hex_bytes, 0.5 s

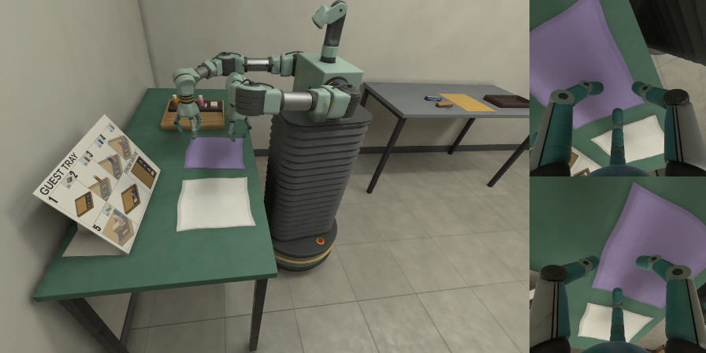R -299 607 1028, 0 100 0, 100 0 -1, 62, tips 0 -39 147, 33 19 147, -34 19 147. L -86 605 1023, 0 100 0, 99 0 13, 47, tips 0 32 147, 27 -16 147, -27 -16 147. Base. Camera 715, 5 64 77, 100 -7 0

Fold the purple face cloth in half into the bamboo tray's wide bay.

7B17F28687EF80A79C905800800800800800800800800800815812875800819852AAF800800800800800800800800800800800800
